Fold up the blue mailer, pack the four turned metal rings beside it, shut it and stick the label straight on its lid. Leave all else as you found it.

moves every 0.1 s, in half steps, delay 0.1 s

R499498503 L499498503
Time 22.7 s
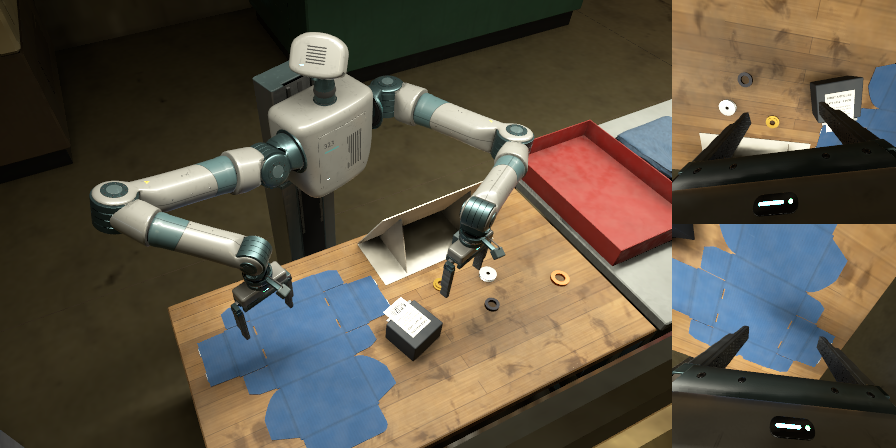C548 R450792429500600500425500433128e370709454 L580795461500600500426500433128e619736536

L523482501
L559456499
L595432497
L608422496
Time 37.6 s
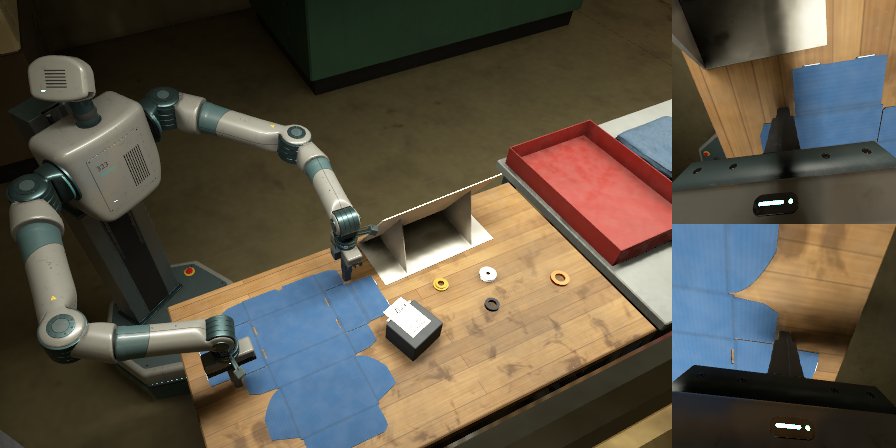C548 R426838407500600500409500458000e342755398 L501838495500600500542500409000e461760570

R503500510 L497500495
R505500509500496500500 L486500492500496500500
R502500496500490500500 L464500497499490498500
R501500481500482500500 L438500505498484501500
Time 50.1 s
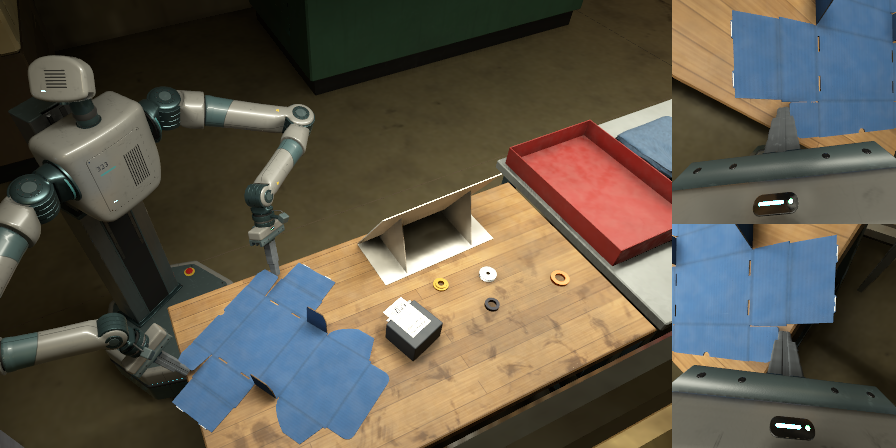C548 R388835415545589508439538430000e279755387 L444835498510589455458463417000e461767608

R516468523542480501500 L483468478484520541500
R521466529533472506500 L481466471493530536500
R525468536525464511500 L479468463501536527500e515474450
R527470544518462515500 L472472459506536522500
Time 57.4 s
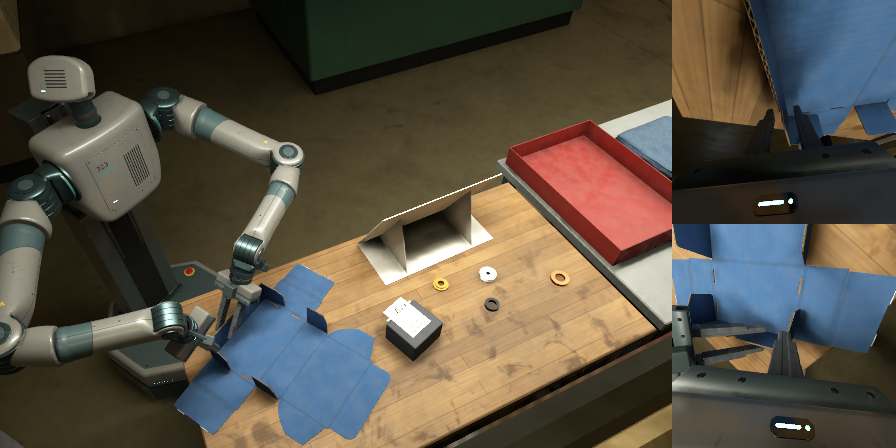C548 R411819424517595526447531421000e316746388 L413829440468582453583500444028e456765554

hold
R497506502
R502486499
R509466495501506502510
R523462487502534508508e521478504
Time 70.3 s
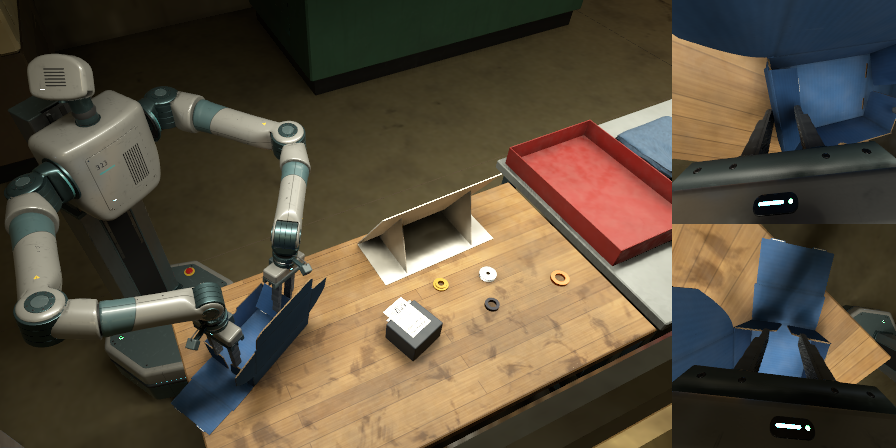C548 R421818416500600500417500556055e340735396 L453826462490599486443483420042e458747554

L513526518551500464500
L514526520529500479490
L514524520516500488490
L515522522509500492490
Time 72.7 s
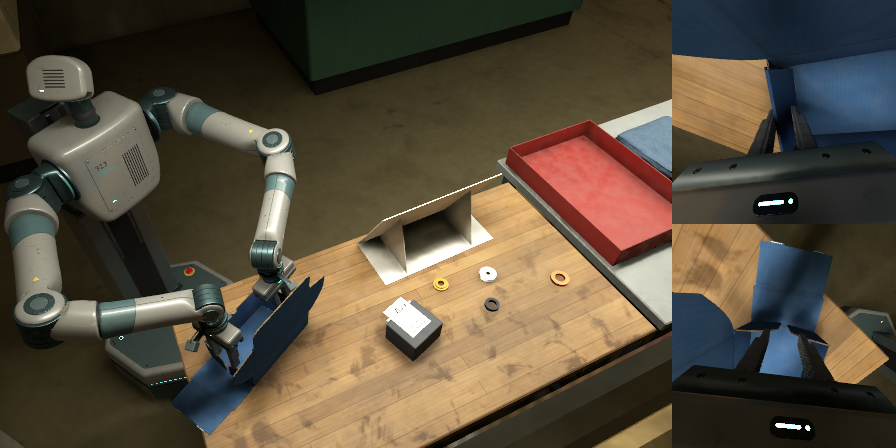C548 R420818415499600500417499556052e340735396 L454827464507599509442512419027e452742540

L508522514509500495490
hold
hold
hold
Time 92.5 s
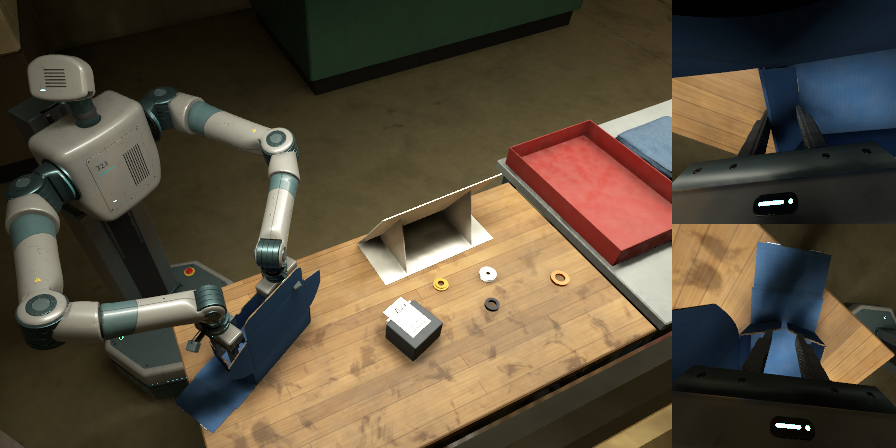C548 R421819415499600501419499558043e340735396 L455829464504600506442507419045e453742543

L487502526461504451500
L477502525458504450500
L482500522467504466500
L490498515479502484486
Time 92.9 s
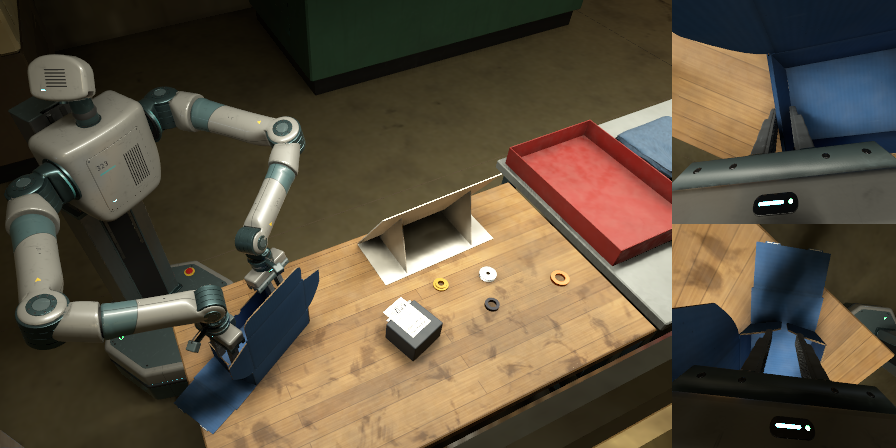C548 R421819415499600500419499558043e340735396 L454829467528595487442506418022e458739553

L499498507491500496500
R495516503 L501502506
R493492504 L502506503
R491464508502494499485 L502510503
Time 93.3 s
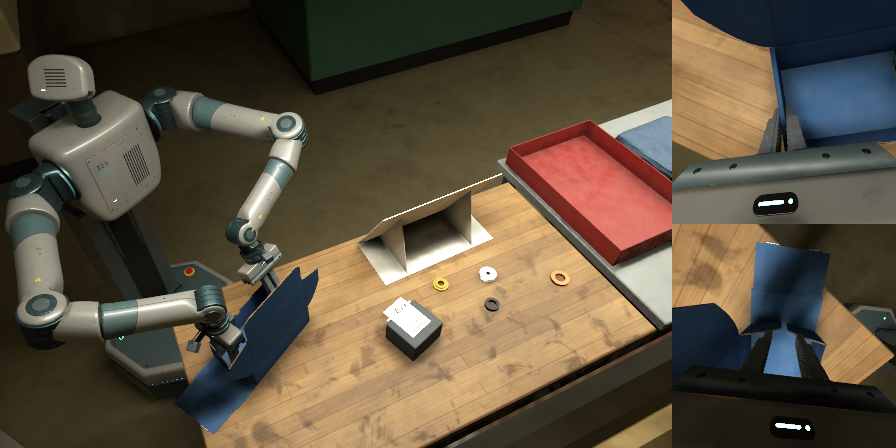C548 R421819415499600501419499558043e340735396 L452829468534591477442501418009e460739558

R497456531507464492500 L502510503
R511460556513428479478
R523482577517400470500
R533496582517390465495e486536492
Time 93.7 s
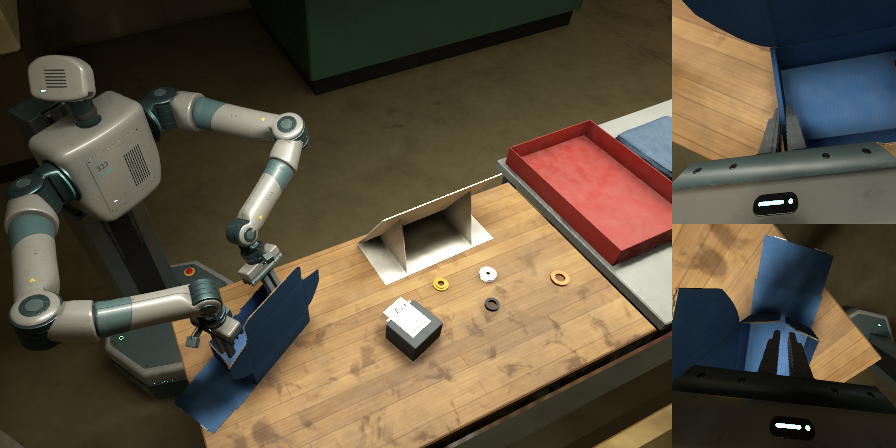C548 R421814420503600504410501543014e338734395 L453830468534591477442501418009e460740558

R550510584517392458500e495544496
R569522585515398450500 Le499502494
R582534584518404442500
R591536584518408439492
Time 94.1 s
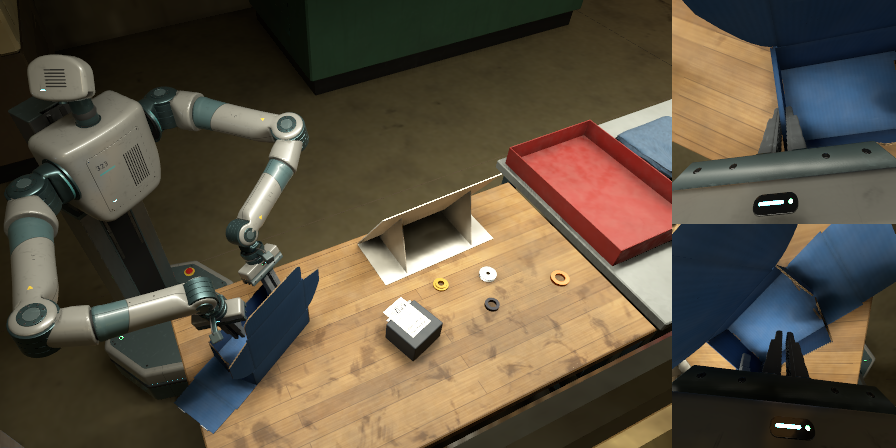C548 R429815433519596521404522483008e336740394 L453830468534591477443501418008e460740558

R593542583518418439500
R595550582519428441500
R594560580521448444500
R590568578525464451500
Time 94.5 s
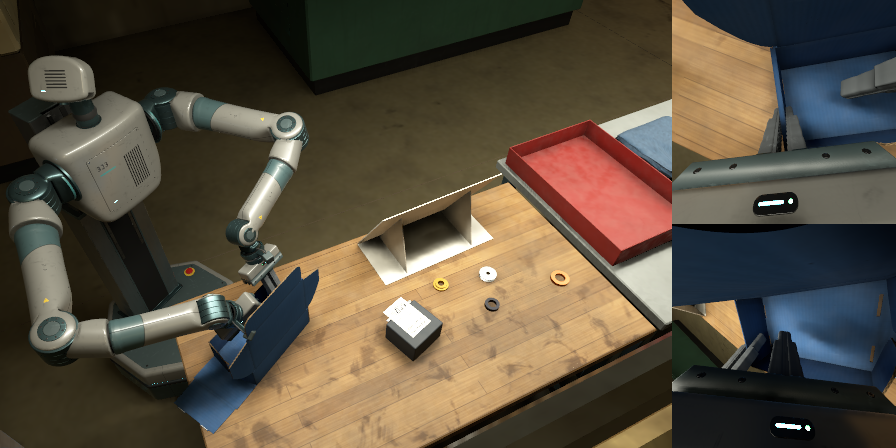C548 R445822447534583545437555445000e340757397 L453830468534591477443501418008e460739558

R569562564520482466500
R545548546
R524528530
R513516518
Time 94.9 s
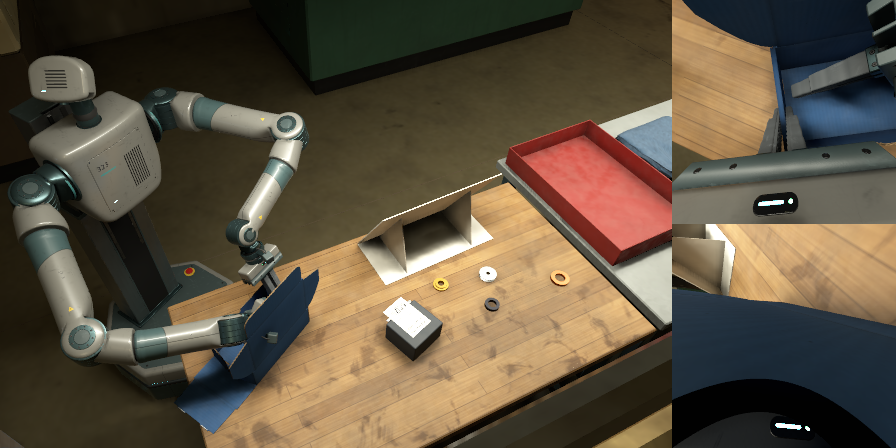C548 R457832458542568560460573444000e346774405 L453830468534591477443501418008e460739558

R506514510500500500500
R502514503
R499512503
hold
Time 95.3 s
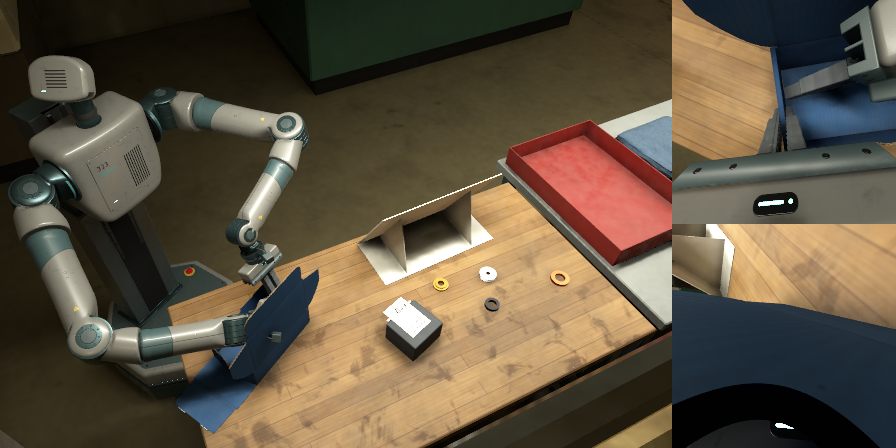C548 R459835460542568560461573445000e347777407 L453830468534591477443501418008e460739558

hold
R500502504
R503498505
R503502505
R503508505
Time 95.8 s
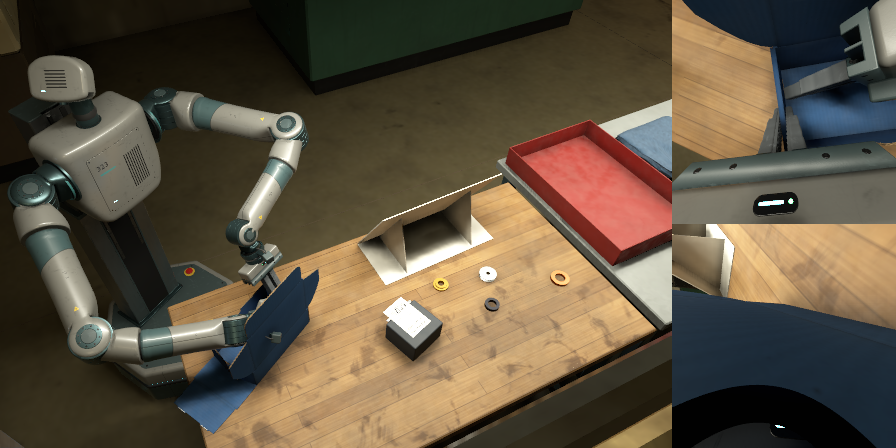C548 R459835460542568560461573445000e347777407 L453830468534591477443501418008e460739558

R501510506
L499508503503502501515
hold
hold
R500508504
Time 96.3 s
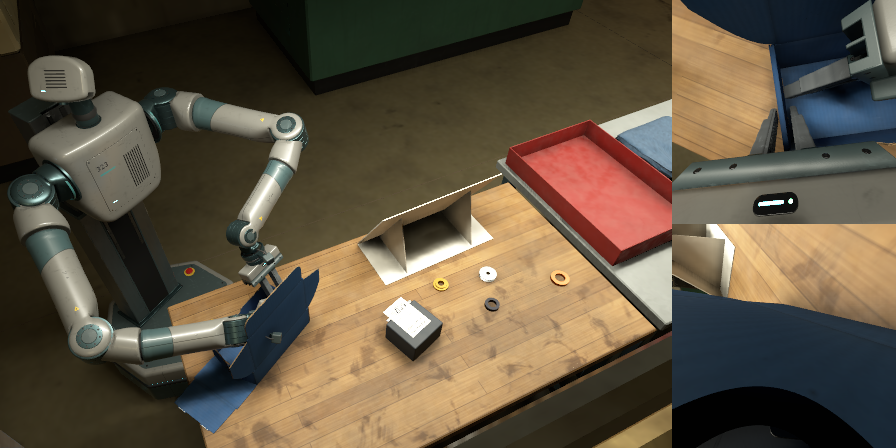C548 R459835460543568560461574445000e347777407 L453831468534592478442502419023e460740558

L499492503
L499462503
L501428502
L501402502e499440507
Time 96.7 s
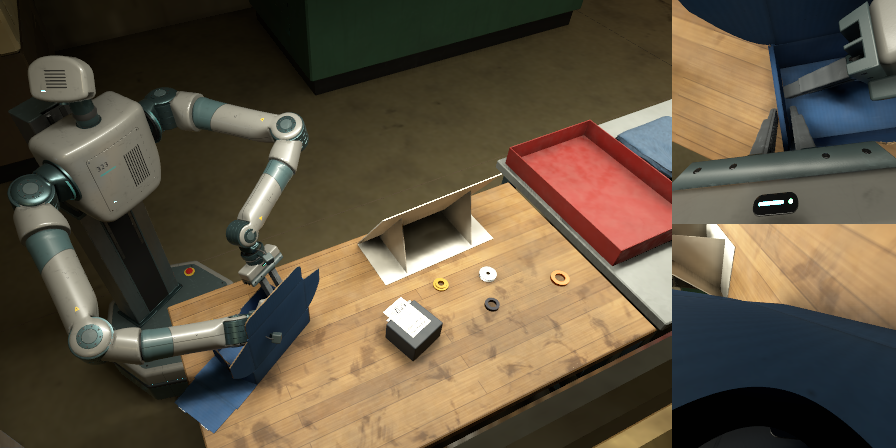C548 R459835460543567560461574445000e347777407 L453829469534592478442502419023e460739558

L503398501503500501500e498432508
L510430494516498512500
L521466488529498523500
L518490487526498522500
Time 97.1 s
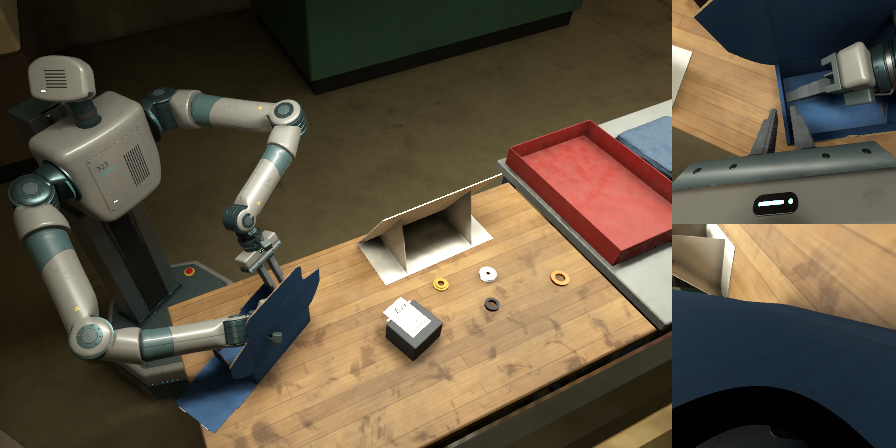C548 R459835460543568560461574445000e347777407 L453814468533592480442503419023e460728559

L509498492515500514476
L500498500505500504500
hold
hold
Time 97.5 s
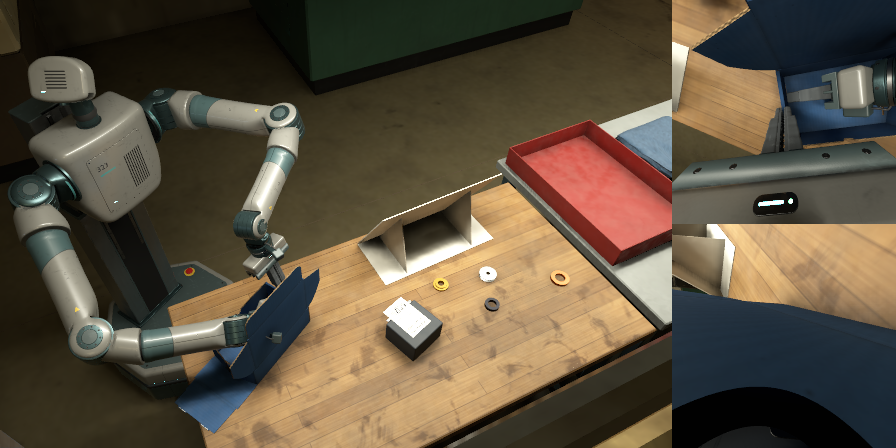C548 R459835460543567560461574445000e347777407 L455813466523597492442507419000e458728553

L501502502
L501516502
L501530502
L499536503
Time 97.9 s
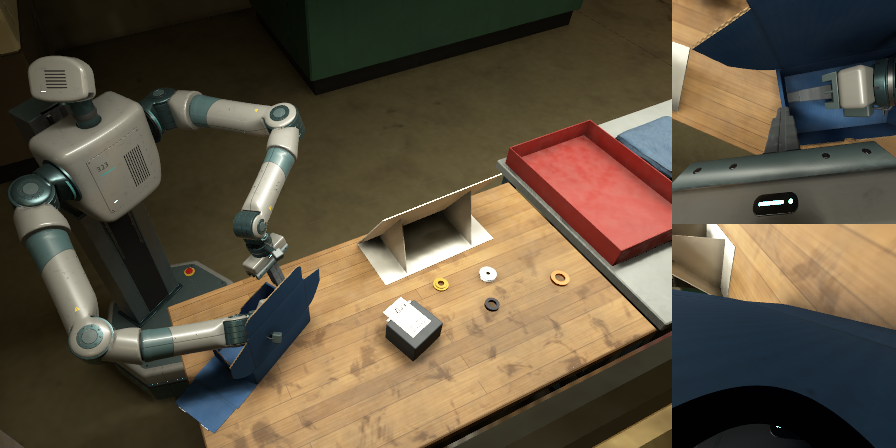C548 R459835460543567560461574445000e347777407 L456813466524597492442507419000e458728553

L499534503
L499532503
L499540503
hold
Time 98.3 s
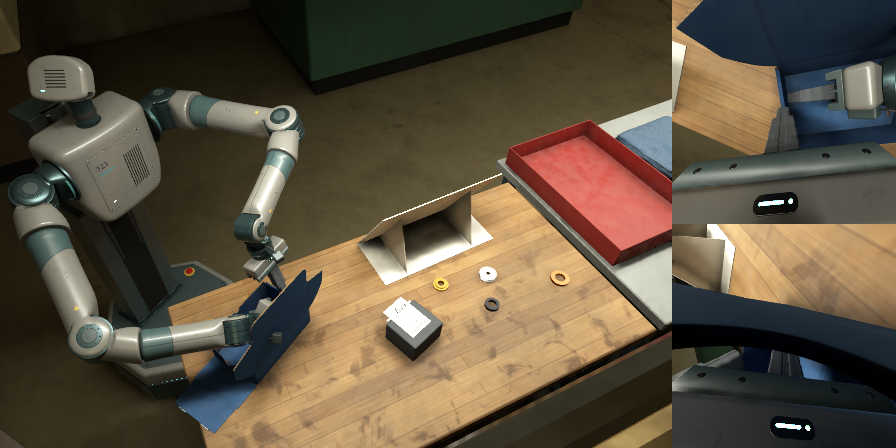C548 R459835460543567560461574445000e347777407 L456816467524597491442507419000e458730553

L499540503
hold
hold
hold
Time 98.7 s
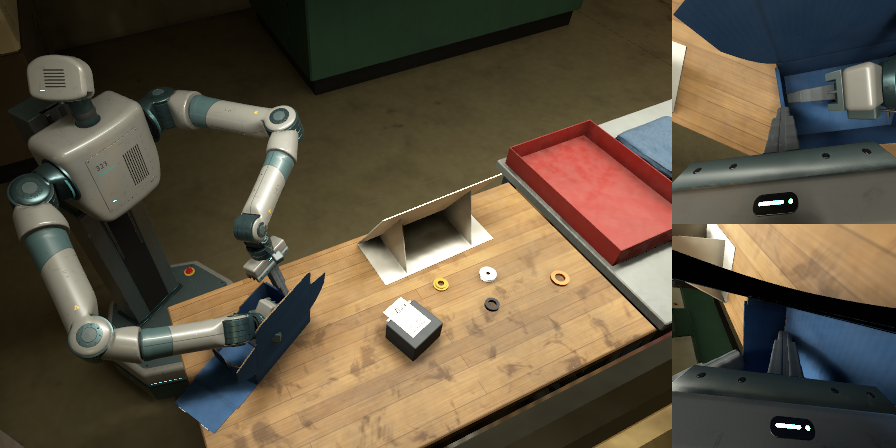C548 R459835460543568560461574445000e348777408 L456816467524597491442507419000e458731553

hold
R500500504503500501500 L499534503
R500492504505500497500 L499528503
R501492506507500496500
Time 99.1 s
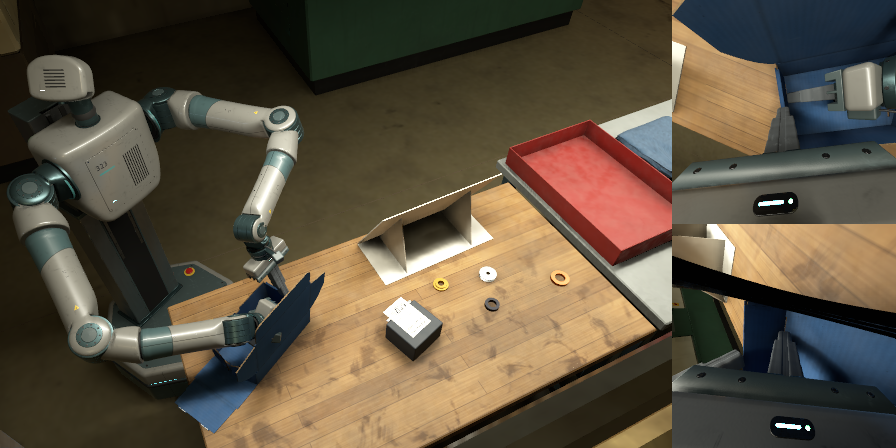C548 R459835460543567560461574445000e348777408 L456816466524597491442507419000e458731553

R503492510507500496500
R503494510
R504494511
hold
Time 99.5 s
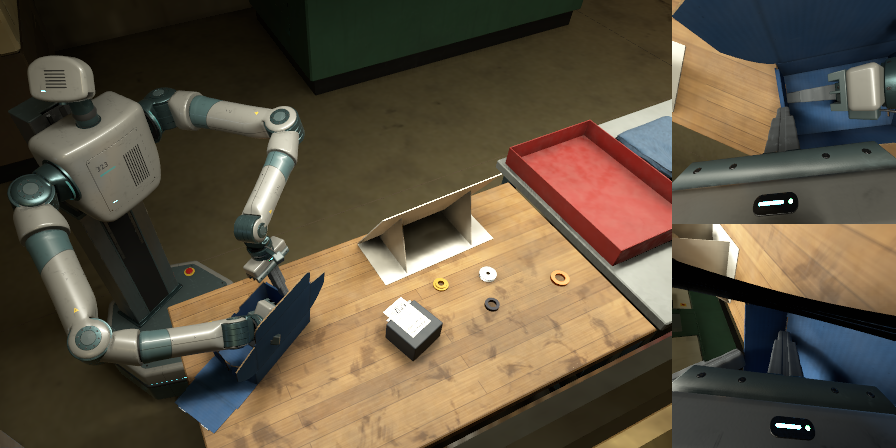C548 R459835461545565562463576447000e346779407 L456816466524597492442507419000e458731553

hold
L499532503
L499536503
hold
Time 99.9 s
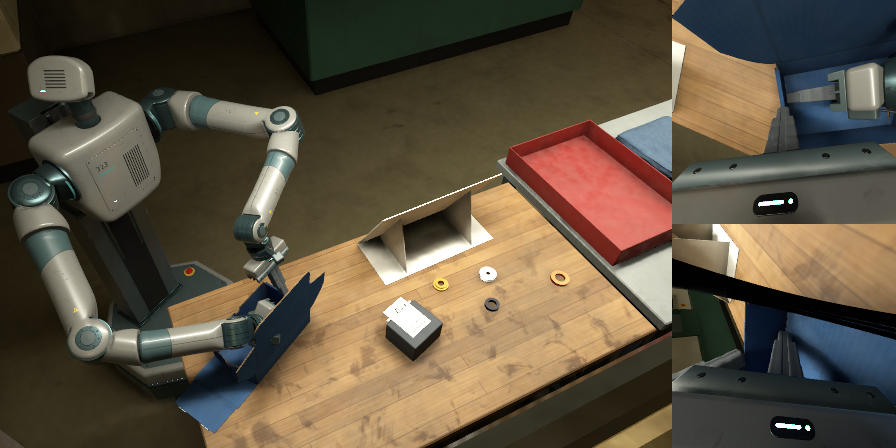C548 R460835461545565562462576447000e346779407 L456816466524597492442507419000e458731553

hold
hold
hold
hold
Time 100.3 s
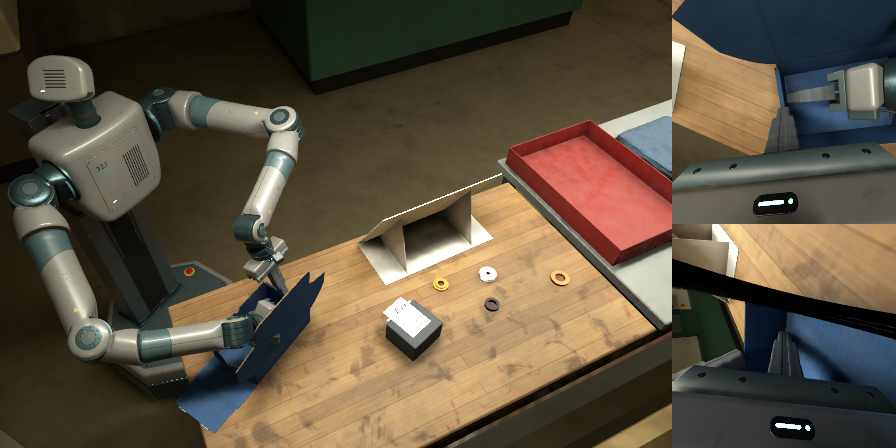C548 R460835461545565561462576447000e346779407 L456816466524597492442507419000e458731553

hold
hold
hold
hold
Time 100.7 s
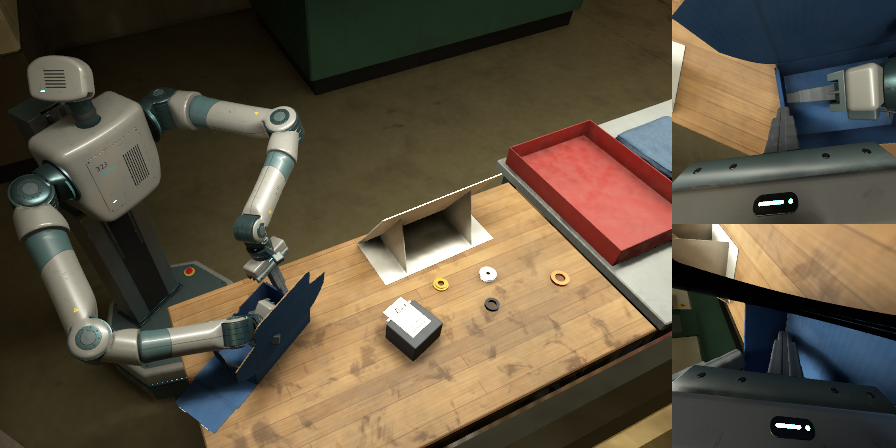C548 R460835461545565561462576447000e346779407 L456816466524597492442507419000e458731553

hold
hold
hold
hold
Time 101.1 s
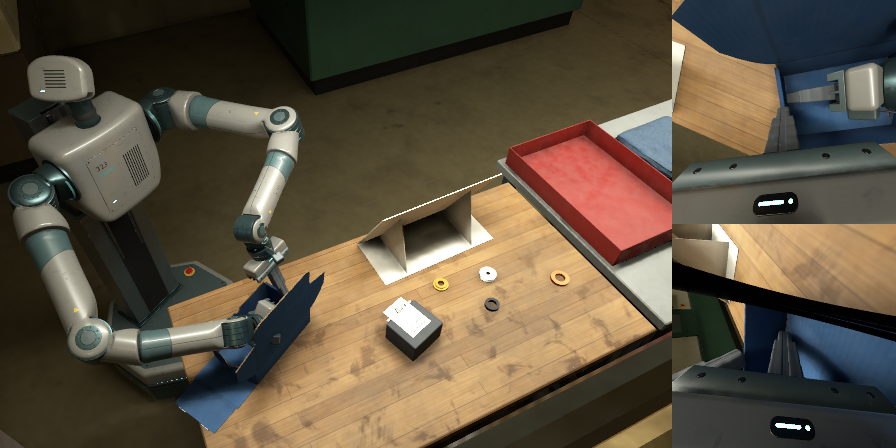C548 R460835461545565561462576447000e346779407 L456816466524597492442507419000e458731553

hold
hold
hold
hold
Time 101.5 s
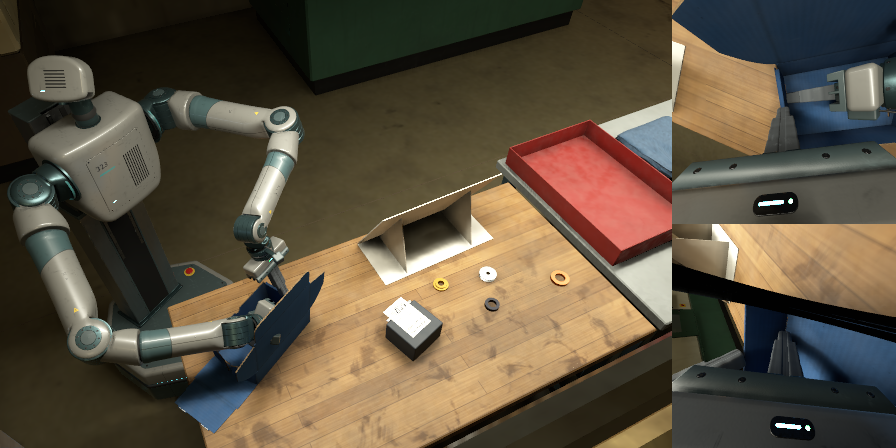C548 R460835461545565561462576447000e346779407 L456816466524597492442507419000e458731553

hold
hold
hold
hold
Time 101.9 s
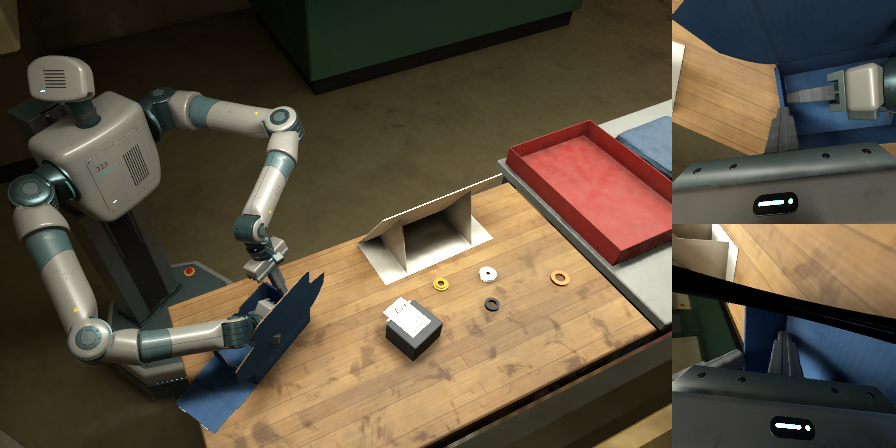C548 R460835461545565561462576447000e346779407 L455817466524597492442507419000e458731553

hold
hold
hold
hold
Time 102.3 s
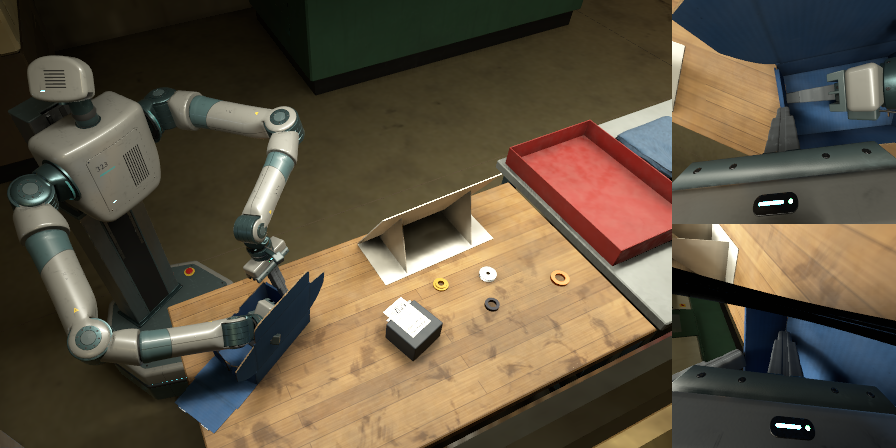C548 R460835461545565561462576447000e346779407 L455817466524597492442507419000e458731553

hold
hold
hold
R488484491500496500500
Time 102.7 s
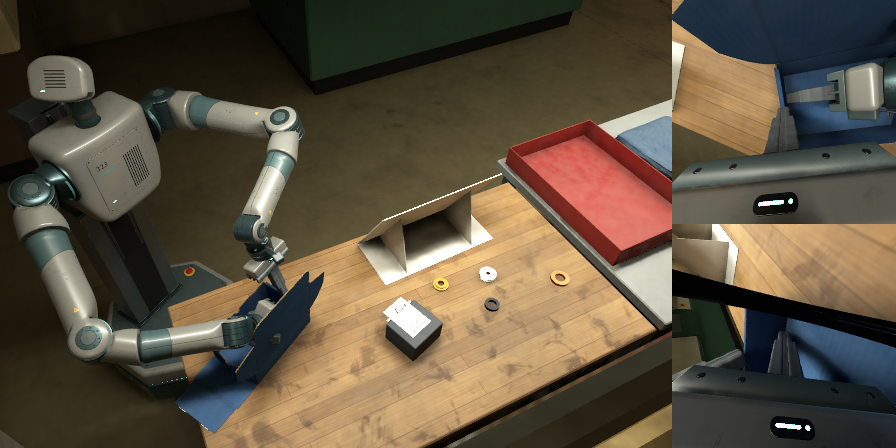C548 R460835461545565561462576447000e346779407 L455817466524597492442507419000e458731553

R469474469496496505500
R442458443490500515500e462442457
R423450422484510525510
R414442413482522533508
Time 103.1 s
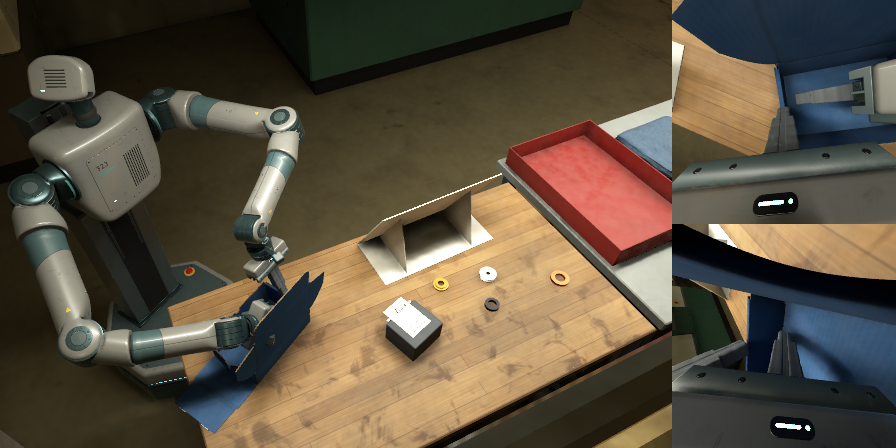C548 R453830455541569559459572444000e343775404 L455817466524597491442507419000e458731553

R413442416483534542509
R418446425485552550500
R426450434488570555516
R428452438488582560500
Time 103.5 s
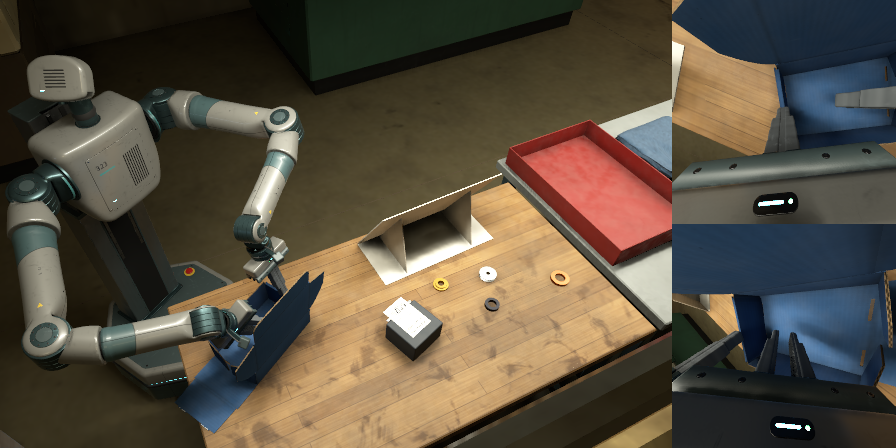C548 R439821441534583544432554450032e334758395 L455817466524597491442507419000e458731553

R426452439487590562514e501400493 Le500520496
R433458435484596562500
R444466430482602558513
R459480424480606550500
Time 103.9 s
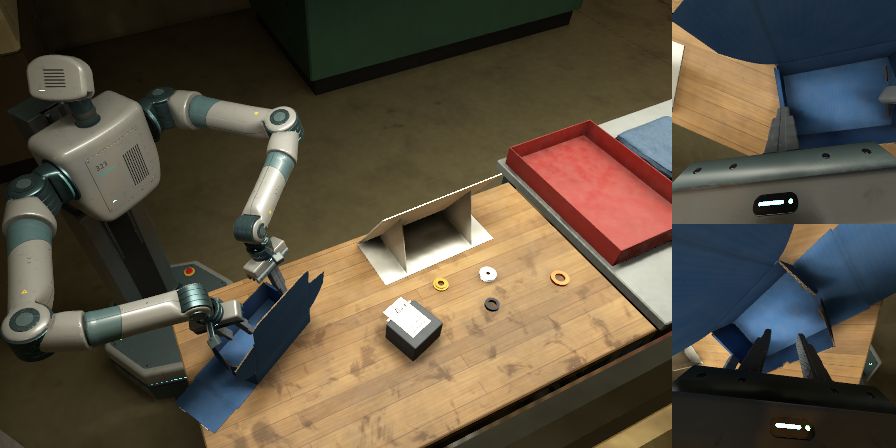C548 R427813431520596522403522493060e332742392 L455817466524597491442507419000e458731553

R473490421477606545504
R483514434479588535500
R491536452483564523500e541492520
R495546475491536512500 Le499514494
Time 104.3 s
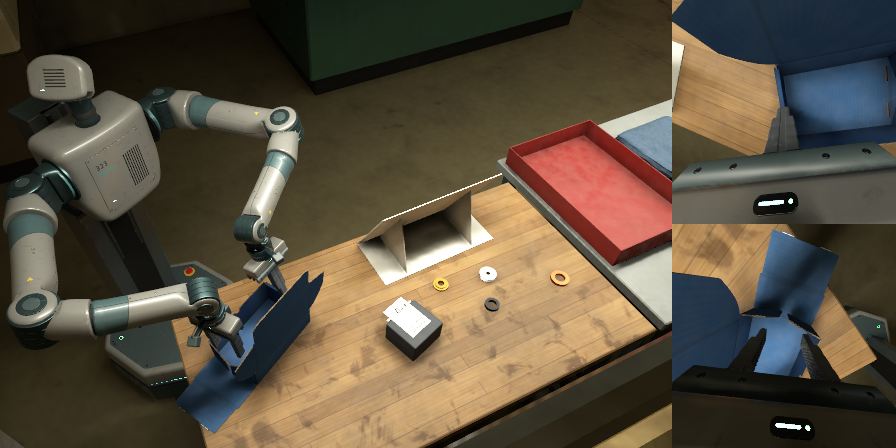C548 R422813418502600504412500547065e338733395 L455817466524597491442507419000e458731553

R499544489
R501534497
R500528500498500501490
R503524501
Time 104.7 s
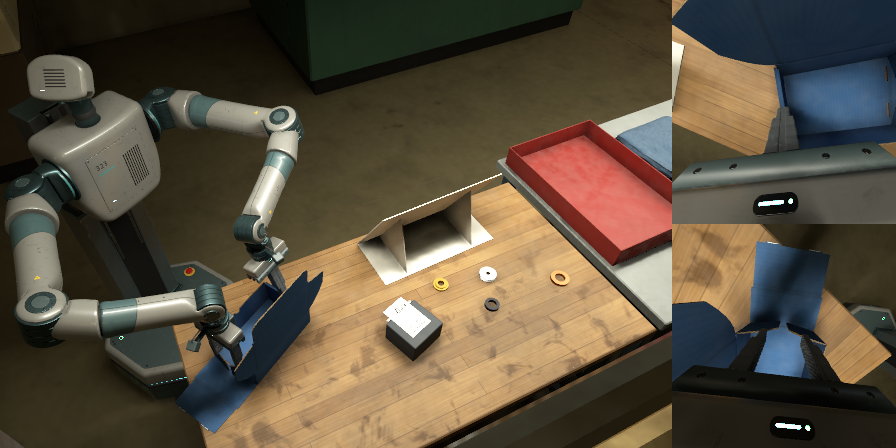C548 R421818416500600501418499557064e341734396 L455817466524597491442507419000e458731552

R503522501501500502490
hold
hold
hold
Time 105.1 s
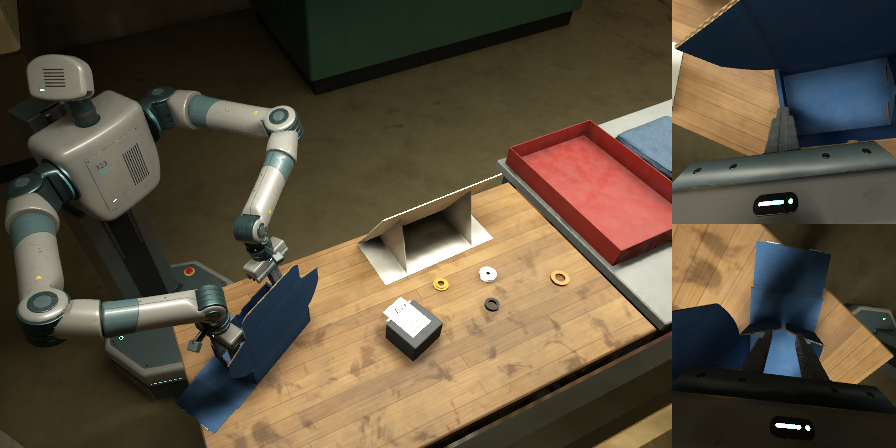C548 R421820416499600501418499557044e342735397 L455817466524597491442507419000e457731552

hold
R501516502
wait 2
R496488505 L499526503
R489462501500492500494 L499520503
R467458478500460500500 L499518503
R444466447501424497494
R429488423501396497500
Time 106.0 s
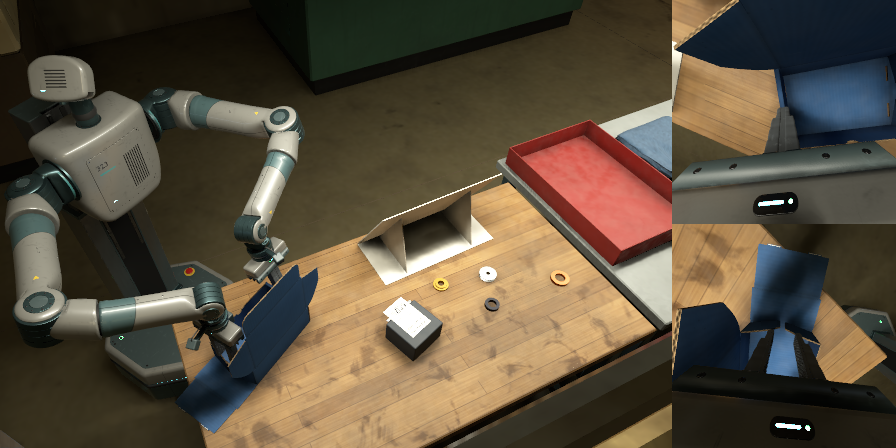C548 R420816415499600501414499551038e339733396 L455817466524597492442507419000e457730552

R426500413501386497490
R433516411499382498500
R441530412497382499489
R451544413498382501500e451524486
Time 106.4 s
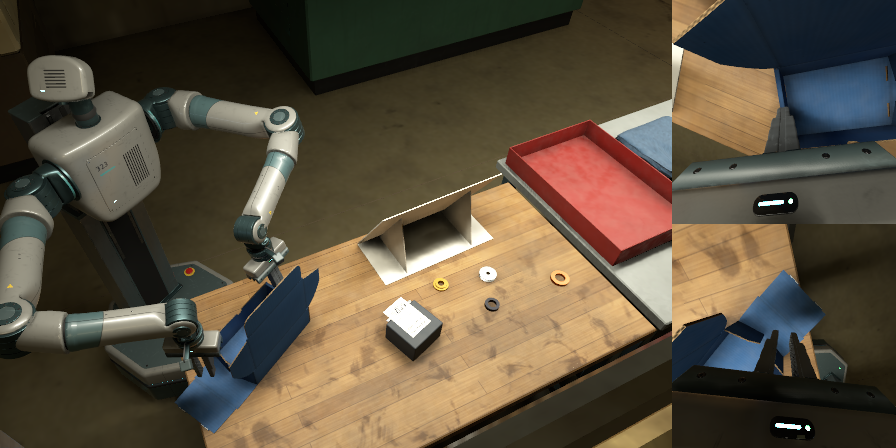C548 R408815401501600501400501491021e324734390 L455817466524597492442507419000e457730552

R459552415498386501490e465528490
R465558419498390501500e475530493
R468562424498400501500e479532496
R477568444500426500500
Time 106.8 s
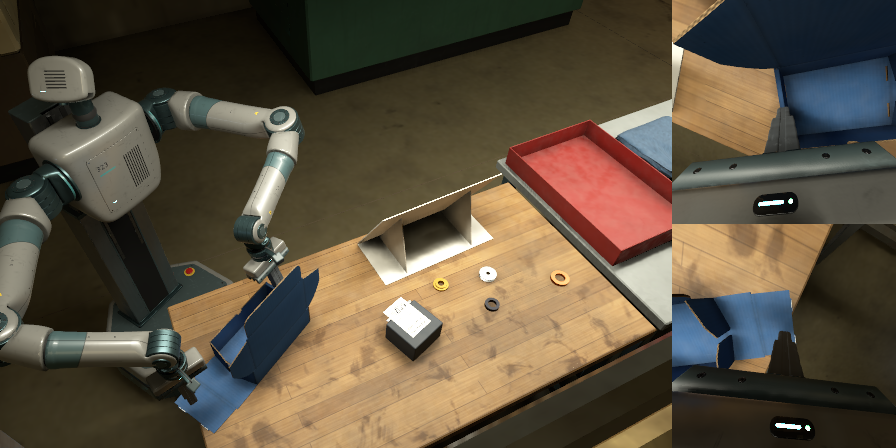C548 R400823387500600501428501431000e316739388 L455817466524597492442507419000e457731552

R487570468500456500500
R496552489
R499528498
R500508500497498499500
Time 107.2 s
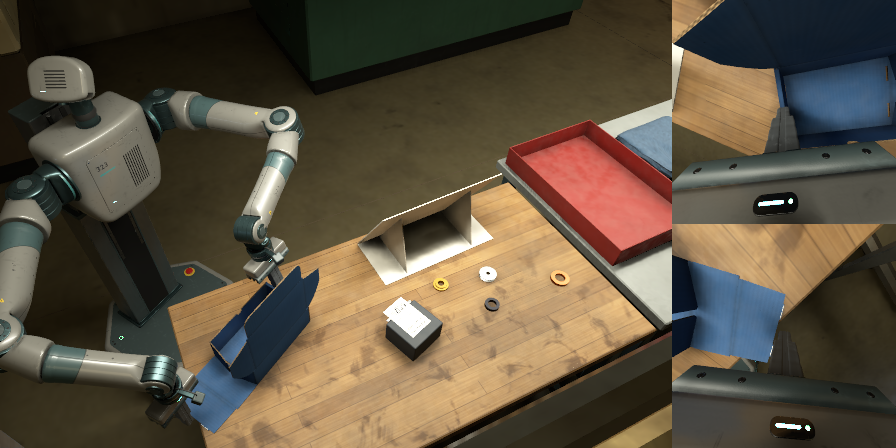C548 R397834379500600501455501411000e315744387 L455817466524597492442507419000e457731552

hold
hold
hold
R502508503
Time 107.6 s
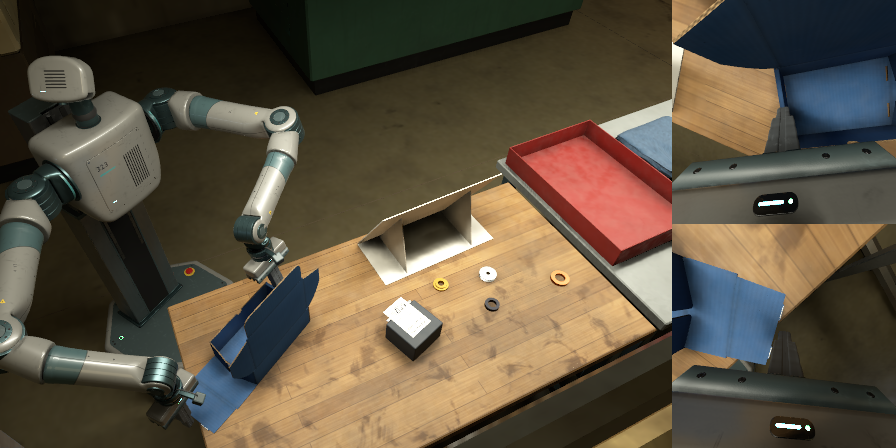C548 R397836379500600500456500410000e315745387 L455817466524597492442507419000e457731552

R504516507
R506516510
R507508512
R509502511
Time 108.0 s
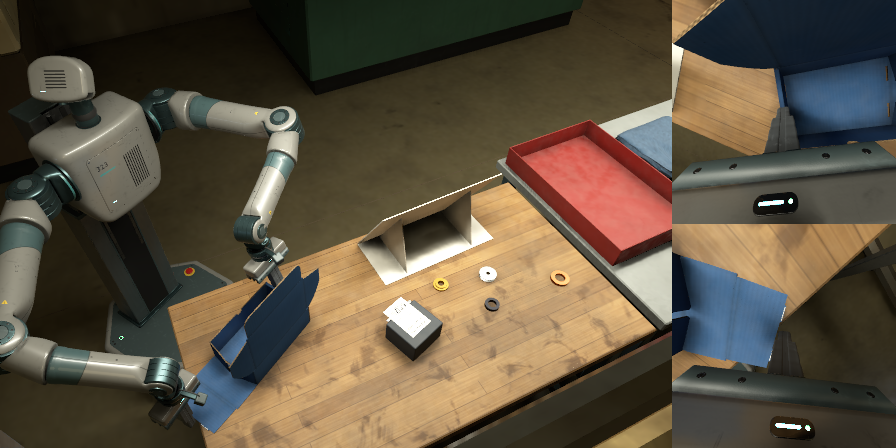C548 R397838380500600500456500410000e316746388 L455817466524597492442507419000e457731552

R509498511499500498500
R505496509492500491500
R504492507485500478500
R504488507483500466500
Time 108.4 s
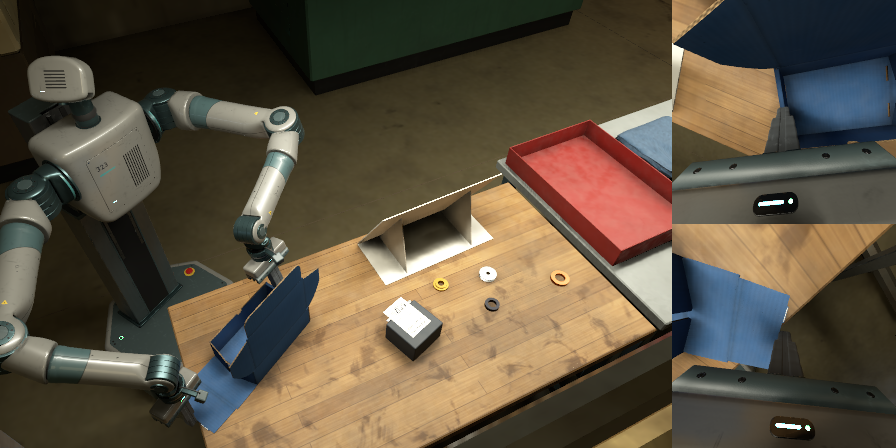C548 R398838380503600497455499411000e316746388 L455817466524597492442508419000e457731552

R504486507484500461500
R505486509492502458500
R506486510499506457500
R507488512510514460500
